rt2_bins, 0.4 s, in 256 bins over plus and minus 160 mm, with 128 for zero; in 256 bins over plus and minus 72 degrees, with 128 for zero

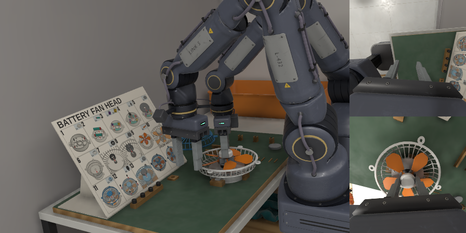R 397 -30 101, 0 0 -100, 40 -92 0, 41. L 342 261 184, 0 0 -100, 99 -15 0, 47. Base. Camera -223 1109 590, 55 -79 -27, -83 -54 -11

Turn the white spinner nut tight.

0 128 129 128 128 128 150 125 128 128 128 128 128 128 146 128 128 128
